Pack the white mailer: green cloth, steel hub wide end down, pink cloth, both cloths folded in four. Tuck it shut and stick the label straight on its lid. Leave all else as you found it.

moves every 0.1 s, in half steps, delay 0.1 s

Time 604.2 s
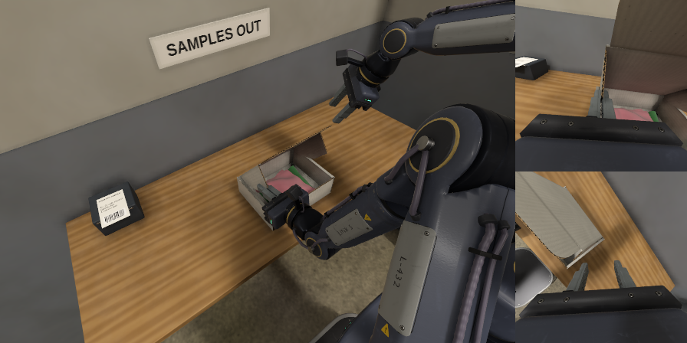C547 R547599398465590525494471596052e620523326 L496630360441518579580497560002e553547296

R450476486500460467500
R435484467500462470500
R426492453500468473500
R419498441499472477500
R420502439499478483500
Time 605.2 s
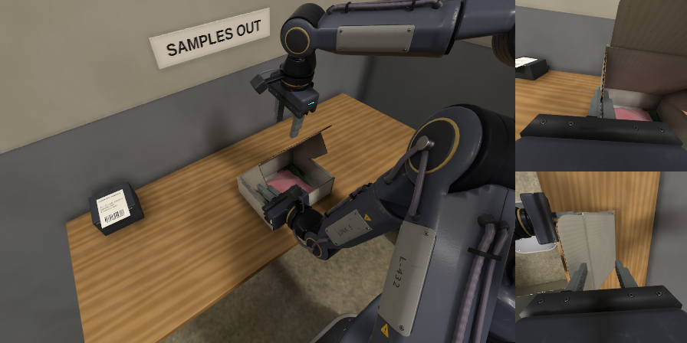C547 R512596375491599514444483581052e589529333 L496630360441518579580497560002e553547296

R469502471
R487500485
R497500494
hold
hold
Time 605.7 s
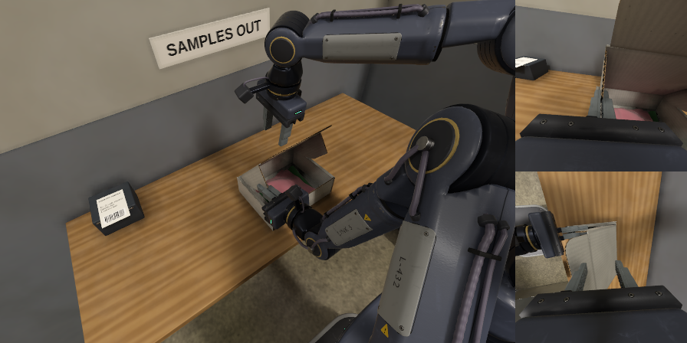C547 R506596371491599514444483581052e584530332 L496630360441518579580497560002e553547296

hold
R504502493
R509508487
R512516481501500501500
R513522477
R513526477501500501500
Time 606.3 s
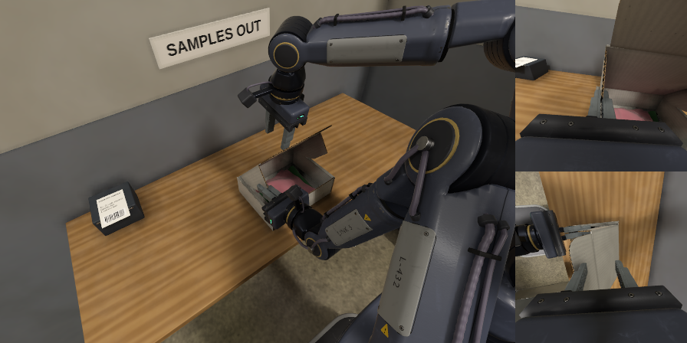C547 R508599369490598515444482581052e586529331 L496630360441518579580497560002e553547296

R512530481501500501500
R508536486501500501500
R504540490501500501500
R501540496501500501500
R496540502504500501500
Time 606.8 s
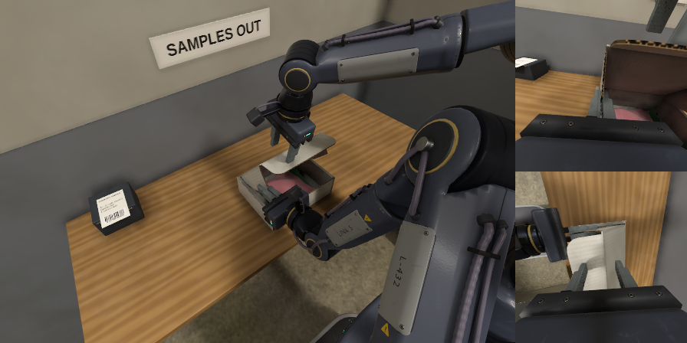C547 R510607365488598516444480581052e588528330 L496630360441517579580497560002e553548297

R492540509
R489536515503500503500
R485532519503500503500
R484528523503500503500
R485520522
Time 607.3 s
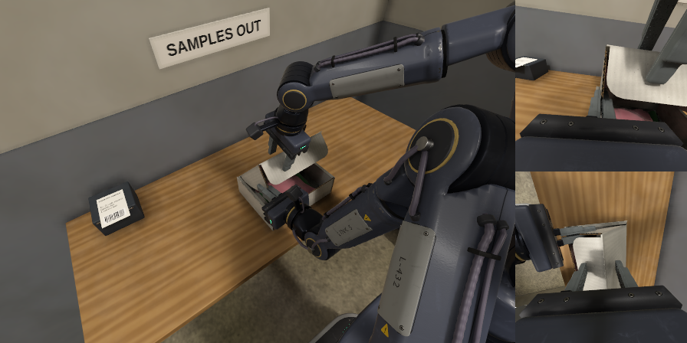C547 R508615368487597518445478580052e585530332 L496630360441517579580497560002e553547297

R488512516503500503496
R497504503
R505498491503500500494
R509492487
R508492488
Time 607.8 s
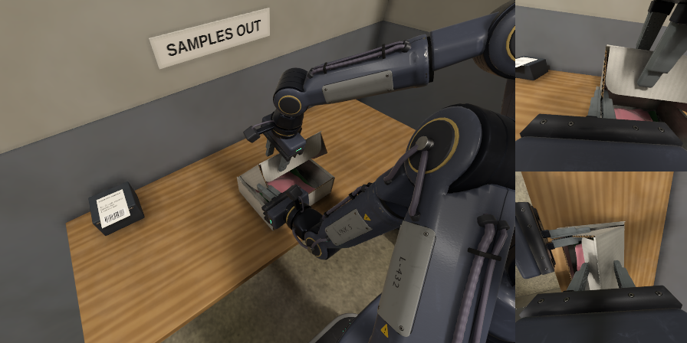C547 R507618369487597519445477580047e583531333 L496630360441518579580497560002e553547296

R505494491501500501500
L500500497503500500515
R500498500 L500500497501500499512
hold
R500500500501500501497 L501498499
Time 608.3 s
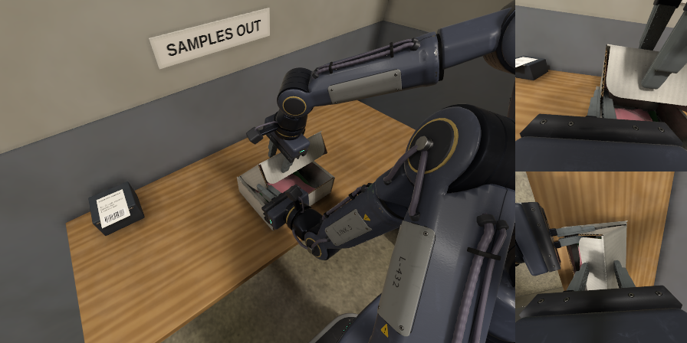C547 R508617368486597520445476580047e584530332 L495630360441518579580497560010e553547296

R500500500501500501509
hold
hold
hold
R500500500500500500490
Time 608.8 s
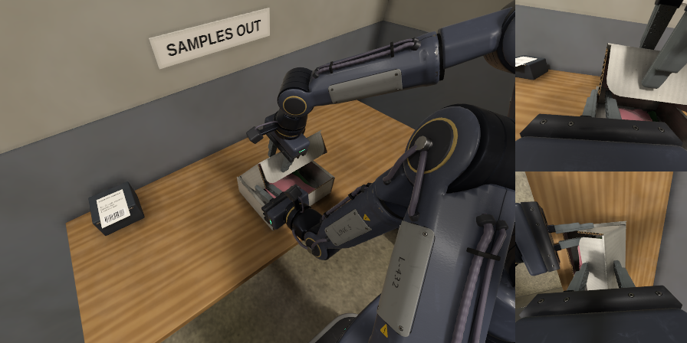C547 R508617368486597520445476580046e585530332 L495630360441518579580496560014e553547296

hold
hold
R500500497500502500504 L512494481
R501502496501502501509 L525490461
R503502494 L533486441500498500500
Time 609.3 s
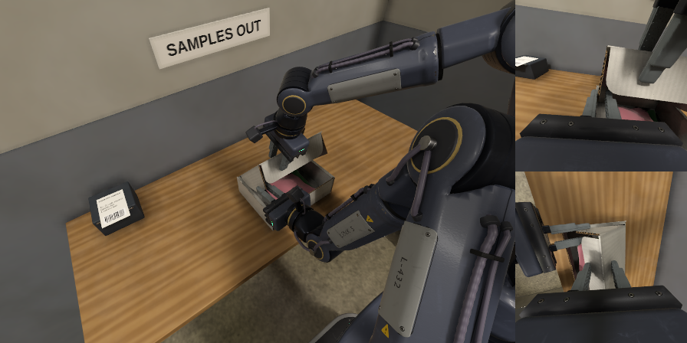C547 R508617368486597520445476580037e585530332 L497630358441518579580496560014e553546296

R504502493503500500500 L530486427497494497500
R504502493504500501500 L489488427493486493500
R504506493506502503500 L448494433487480491500e472462471
R508516486512502508500 L420498439484474488500e454462476
R512526478520500513500 L413498441483474486500e443460477
